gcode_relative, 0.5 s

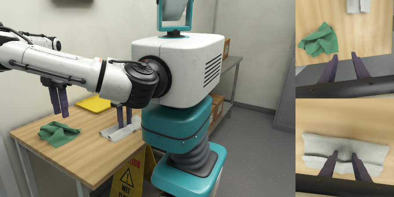R 352 -82 14, 0 0 -100, -14 -99 0, 43. L 457 181 168, 0 0 -100, -100 5 0, 42. Base. Camera -230 632 536, 49 -78 -38, -85 -53 -1

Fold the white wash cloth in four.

T1 G91 G1 X0.0 Y0.0 Z0.0 A0.0 B0.0 C0.1 S35.7
